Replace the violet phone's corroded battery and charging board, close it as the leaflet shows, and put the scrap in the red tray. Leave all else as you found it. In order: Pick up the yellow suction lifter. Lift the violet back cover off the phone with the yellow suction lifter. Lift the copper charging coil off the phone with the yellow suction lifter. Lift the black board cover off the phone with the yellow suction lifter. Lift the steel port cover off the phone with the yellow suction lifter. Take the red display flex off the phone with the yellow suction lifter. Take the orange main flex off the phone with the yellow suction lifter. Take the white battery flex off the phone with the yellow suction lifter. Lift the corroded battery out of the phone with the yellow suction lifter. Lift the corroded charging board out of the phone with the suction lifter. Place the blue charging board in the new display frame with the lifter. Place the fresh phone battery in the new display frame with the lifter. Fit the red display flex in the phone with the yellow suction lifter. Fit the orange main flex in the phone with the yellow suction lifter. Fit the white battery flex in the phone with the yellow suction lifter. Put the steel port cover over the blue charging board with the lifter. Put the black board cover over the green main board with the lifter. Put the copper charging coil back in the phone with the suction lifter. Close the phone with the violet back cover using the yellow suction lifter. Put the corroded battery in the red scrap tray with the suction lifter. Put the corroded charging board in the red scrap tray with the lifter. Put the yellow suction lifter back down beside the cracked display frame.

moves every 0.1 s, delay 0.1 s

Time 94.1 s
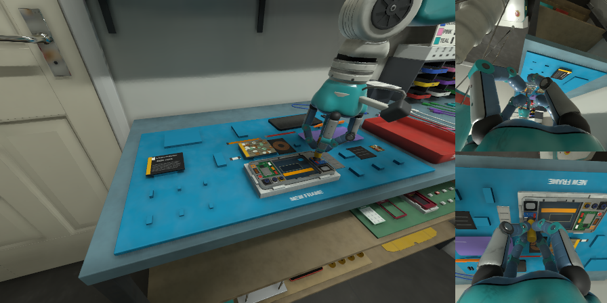C535 R547547325497600501411497546007t500490622i511500622m500511623r490500622e618478309 L441525275540591512411536526006t500500623i519500591m500481591r481500591e368478217 E473535

R501501498
R501500497
R502499498
R503499501
R502499502
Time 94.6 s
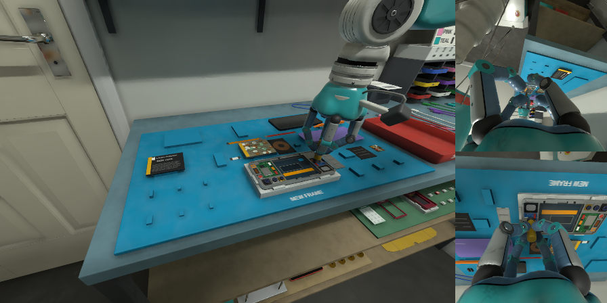C535 R547548324496600501411496546007t500490622i511500622m500511623r490500622e618479308 L441525275540591512411536526006t500500623i519500591m500481591r481500591e368478217 E473535

R500499503
R498499503
R497499501
R496499499
R497499497
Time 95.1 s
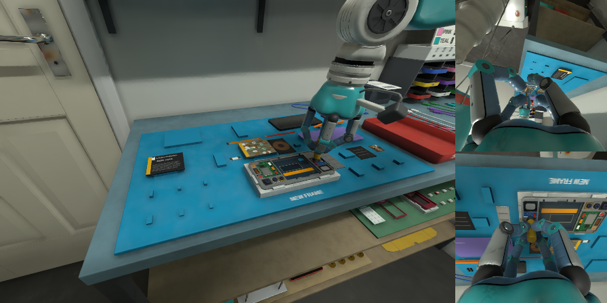C535 R547548325497600500411497546007t500490622i510500622m500511623r490500622e617479309 L441525275540591512411536526006t500500623i519500591m500481591r481500591e368478217 E473535

R499500497
R501500496
R502499497
R503500498
R501500500
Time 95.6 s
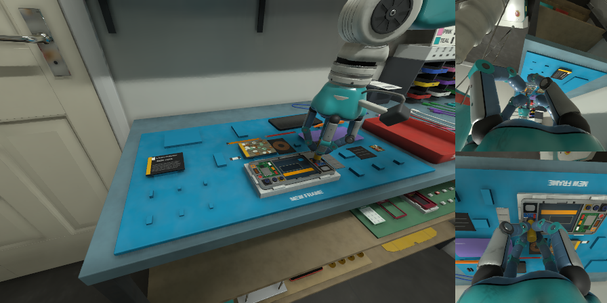C535 R547548324497600501411497546007t500490622i511500622m500511623r490500622e618479309 L441525275540591512411536526006t500500623i519500591m500481591r481500591e368478217 E473535

R500501501
R499503501
hold
R500503500
hold
hold
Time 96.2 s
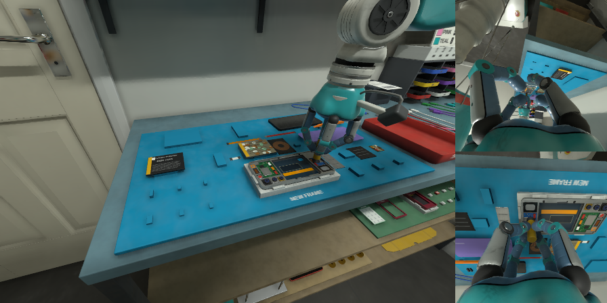C535 R547548325496600501411497546007t500490622i511500622m500511623r490500622e617479309 L441525275540591512411536526006t500500623i519500591m500481591r481500591e368478217 E473535

R500505500
R500507499501500500500
R501507497506500502500
R502508495511500504500
R503508493513500504500
R503509492514501504500t500522485i469500476
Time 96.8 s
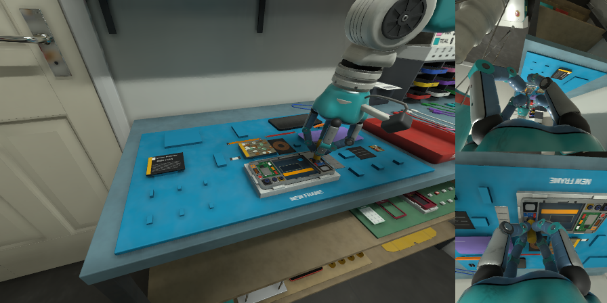C535 R547548324494599510411490545007t500490622i510500622m500511623r490500622e620478307 L441525275540591512411536526006t500500623i519500591m500481591r481500591e368478217 E473535

R503510492514501505500
R503509492512500505500
R502505495507500503500
R501500498501500500500
R499495502494500498500
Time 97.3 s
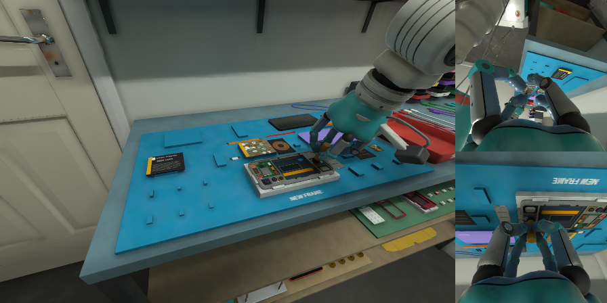C535 R548548322486593534413473541007t500490622i510500622m500511623r490500622e624478302 L441525275540591512411536526006t500500623i519500591m500481591r481500591e368478218 E473535

R498491506489501497500e492491509
R497489508486501496500e489491512
R498491508484501495500
R497493508484501495500
R497493508486500496500
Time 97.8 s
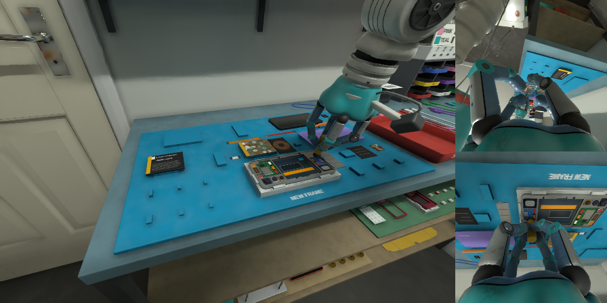C535 R547545324493599514412487546007t500490622i511500622m500511623r490500622e620475307 L441524275540591512411536526006t500500623i519500591m500481591r481500591e368478217 E473535

R498495505491500498500
R500497501497500499500
Rt500522484i468500474
hold
R499499499
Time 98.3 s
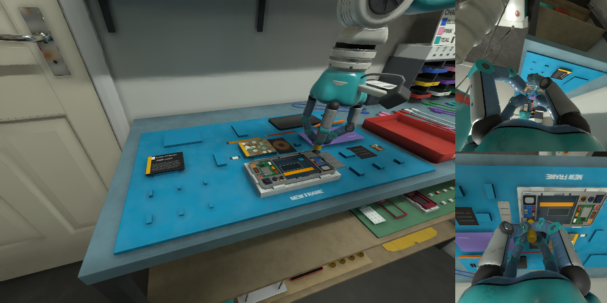C535 R546543326497600499412497548007t500490622i510500622m500511623r490500622e617476310 L441524275540591512411536526006t500500623i519500591m500481591r481500591e368478217 E473535

R496499499
R491499499
R482498499
R474498499
R463498499
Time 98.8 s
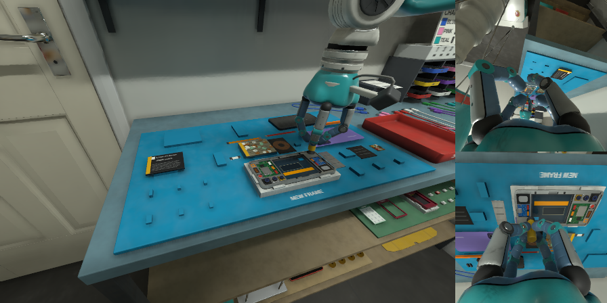C535 R542543326497600500412497548007t500490622i510500622m500511623r490500622e613478312 L441524275540591512411536526006t500500623i519500591m500481591r481500591e368478217 E473535

R454498499
R450499499501500500500
R450499499
R451498498
R451498498
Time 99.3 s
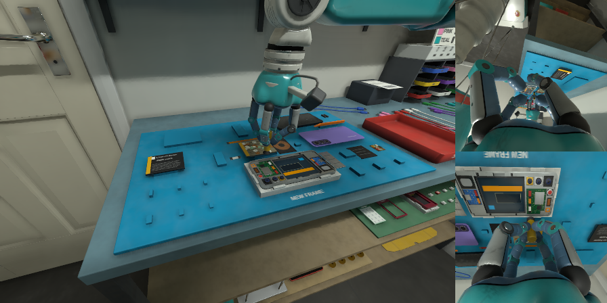C535 R517544326497600500412497548007t500490622i510500622m500511623r490500622e591489322 L441524275540591512411536526006t500500623i519500591m500481591r481500591e368478217 E473535

R450498499
R450499498
R451498498
R451498498501501500500
R451499499
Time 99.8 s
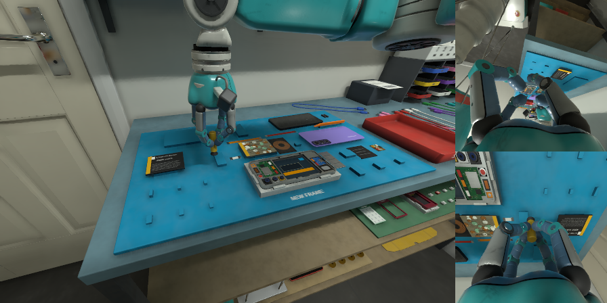C535 R490544325497600500412498548007t500490622i510500622m500511623r490500622e563493326 L441524275540591512411536526006t500500623i519500591m500481591r481500591e368478217 E473535

R453499499501500501500
R462500498e464496492
R474502498e474497493
R487501499e487499496
hold
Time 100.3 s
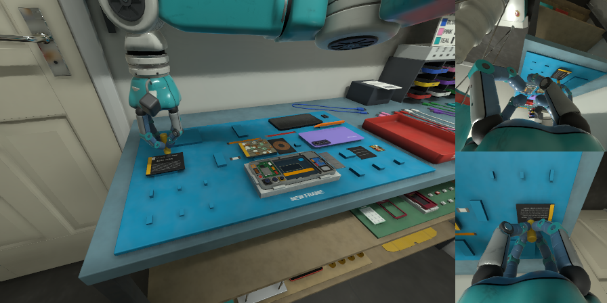C535 R468545325497600500413497548007t500490622i510500622m500511623r490500622e541492322 L441524275540591512411536526006t500500623i519500591m500481591r481500591e368478217 E473535

hold
hold
hold
R500505501
R499511502500500501500
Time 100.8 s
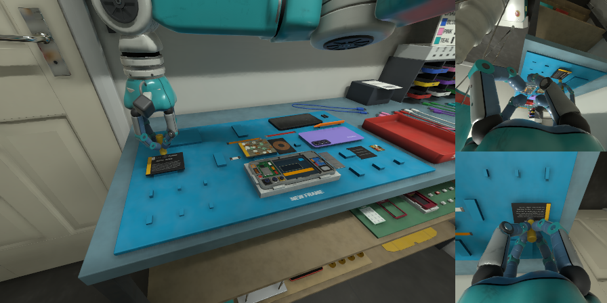C535 R466545325497600501413497548007t500490622i510500622m500511623r490500622e540492322 L441524275540591512411536526006t500500623i519500591m500481591r481500591e368478217 E473535

R499510501
R499507500i468499473m501469475r530499476
R500505499
R501503499
R501504499
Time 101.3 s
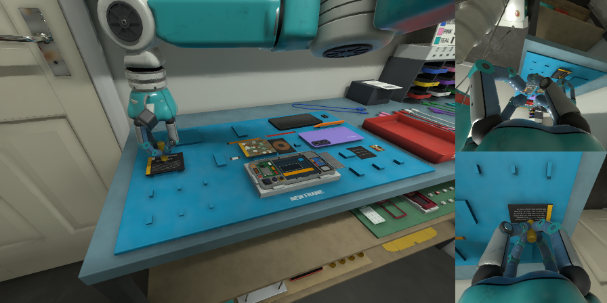C535 R465550326495600501413496548007t500490622i510500622m500511623r490500622e540495321 L441524275540591512411536526006t500500623i519500591m500481591r481500591e368478217 E473535

R501503499
R501501499
R501499499
R501496499
R500493499
R500489499
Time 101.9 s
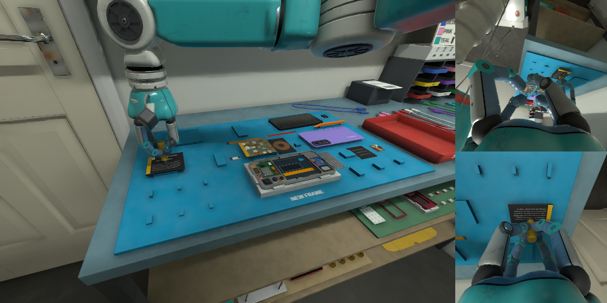C535 R466550326496600500413496548007t500490622i510500622m500511623r490500622e540494321 L441524275540591512411536526006t500500623i519500591m500481591r481500591e368478217 E473535

R500487499
Ri468499473m501469475r530499476
R501495500i468499473m501469475r530499476
Ri468499473m501469475r530499476
Ri468499473m501469476r530499476
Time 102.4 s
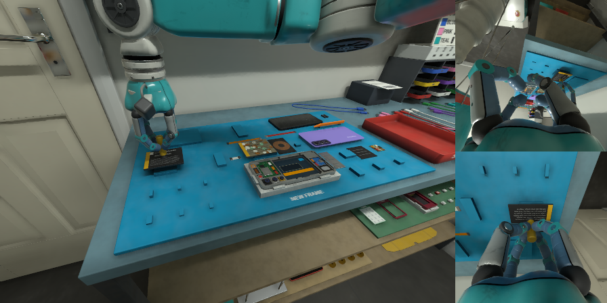C535 R465546326496600500413496548007t500490622i510500622m500511623r490500622e540493322 L441524275540591512411536526006t500500623i519500591m500481591r481500591e368478217 E473535

R502497499
R510494498
R520490498i468499473m501469476r530499476
R535491497i468499473m501469476r530499476
R548496496i468499473m501469476r530499476
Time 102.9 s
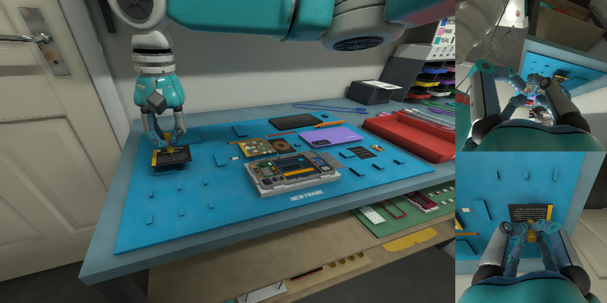C535 R472544325495600501413496548007t500490622i510500622m500511623r490500622e544492323 L441524275540591512411536526006t500500623i519500591m500481591r481500591e368478217 E473535

R553499495i468499473m501469476r530499476
R553499495i468499473m501469476r530499476e552497504
R553498495i468499473m501469476r530499476
R553498495i468499473m501469476r530499476
R553498495i467499473m501469476r530499476
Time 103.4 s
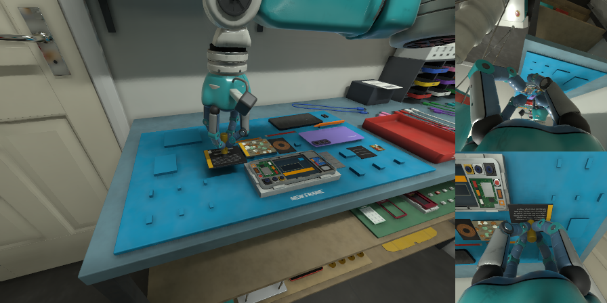C535 R501543323495600501413495548007t500490622i510500622m500511623r490500622e572492326 L441524275540591512411536526006t500500623i519500591m500481591r481500591e368478217 E473535

R553498495i467499473m501469476r530499476
R552498495i467499473m501469476r530499476
R550499495499500500500i467499473m501469476r530499476
R541500496i467499473m502469476r530499477
R530500497i467499472m502469476r530499476
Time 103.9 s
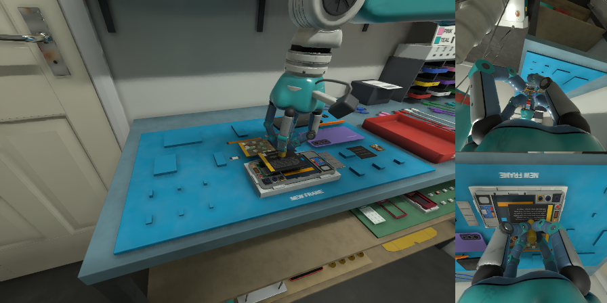C535 R529544321495600501413496548007t500490622i510500622m500511623r490500622e601486319 L441524275540591512411536526006t500500623i519500591m500481591r481500591e368478217 E473535

R515500499i467499472m502469476r530499476
R505499500i467499472m502469476r530499476
Ri467499472m502469476r530499476
R500498499i467499472m502469476r530499476
R500499499i467499472m502469476r530499476
R499502499500499499500i467499472m502469476r530499476
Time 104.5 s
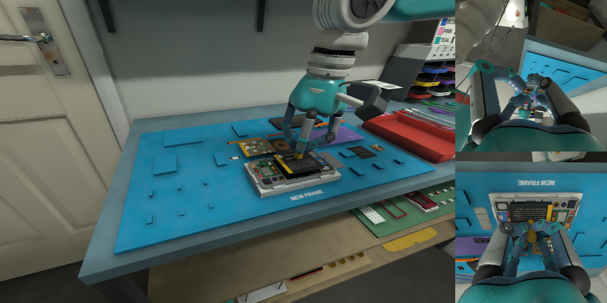C535 R535544320496600500413496548007t500490622i510500622m500511623r490500622e609483315 L441524275540591512411536526006t500500623i519500591m500481591r481500591e368478217 E473535

R499506499i467499472m502469476r530499476
R499505500i467499472m502469476r530499476
R500502499i467499472m502469476r530499476
R501499498i467499472m502469476r530499476
R501499497i467499472m502469476r530499477
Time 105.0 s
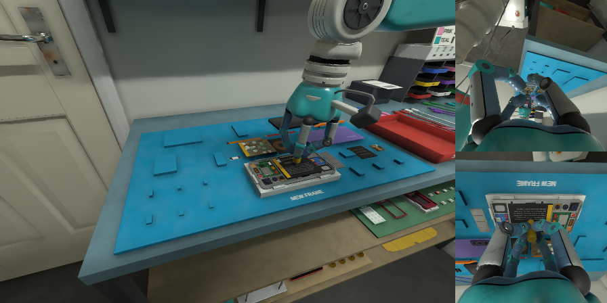C535 R534547320497600500412497548007t500490622i510500622m500511623r490500622e608485315 L441524275540591512411536526006t500500623i519500591m500481591r481500591e368478217 E473535

R502499498i467499472m502469476r530499477
R503499500i467499472m502469476r530499477
R502498502i467499472m502469476r530499477
R500498503i467499472m502469476r530499476
R498498502i467499472m502469476r530499476
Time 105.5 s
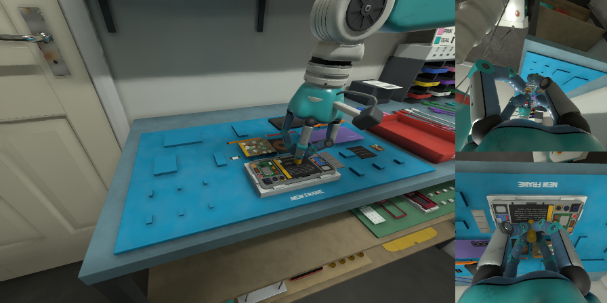C535 R535547320496600500412497548007t500490622i510500622m500511623r490500622e608484315 L441524275540591512411536526006t500500623i519500591m500481591r481500591e368478217 E473535

R497498501i467499472m502469476r530499476
R496498499i467499472m502469476r530499476
R497499497i467499472m502469477r530498477
R499499496i467499472m502469476r530498477
R501498496i467499472m502469476r530498477
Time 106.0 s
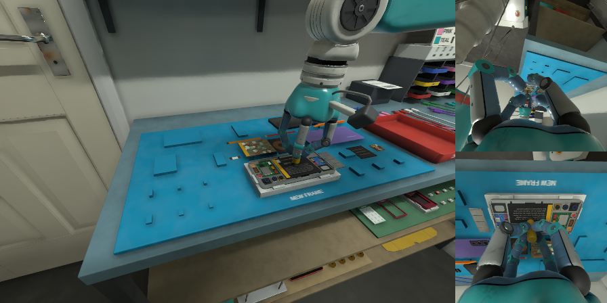C535 R534547320497600500412497548007t500490622i510500622m500511623r490500622e607485315 L441524275540591512411536526006t500500623i519500591m500481591r481500591e368478217 E473535

R502498497t501522484i467499472m502469476r530498477
R503499499t501522484i467499472m502469476r530498477
R501500500t501522484i467499472m502469476r530498477
R499501501t501522484i467499472m502469476r530498477
R499502501t501522484i467499472m502469476r530498477
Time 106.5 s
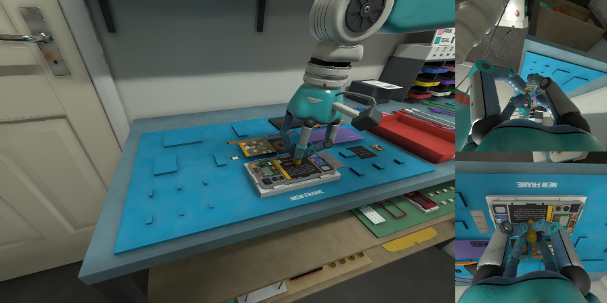C535 R535548320496600501412497548007t500490622i510500622m500511623r490500622e608485315 L441524275540591512411536526006t500500623i519500591m500481591r481500591e368478217 E473535

R500503500t501522484i467499472m502469476r530498477
Rt501522484i467499472m502469476r530498477
Rt501522484i467499472m502469476r530498477
Rt501522484i467499472m502469476r530498477
Rt501522484i467498472m502469476r530498477
R500503500499500499500t501522484i467498472m502469476r530498477
R498503501497500494500t501522484i467498472m502469476r530498477
